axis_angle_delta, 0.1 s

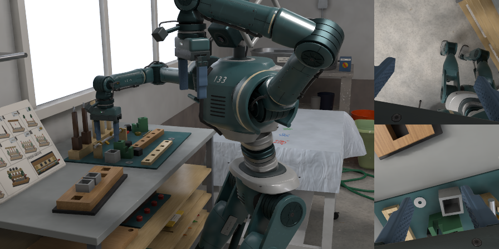R 402 -368 126, 0 0 -100, 78 -63 0, 66. L 299 297 419, 0 0 -100, 0 -100 0, 110. Base. Camera 661 1271 613, -32 -91 -26, -94 34 -2

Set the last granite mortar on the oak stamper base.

right position: -1.8 -4.3 -0.8; rotation: 0.00 0.00 -1.00 1.5
left position: 0.0 0.0 0.0
base: 0.0 0.0 0.0
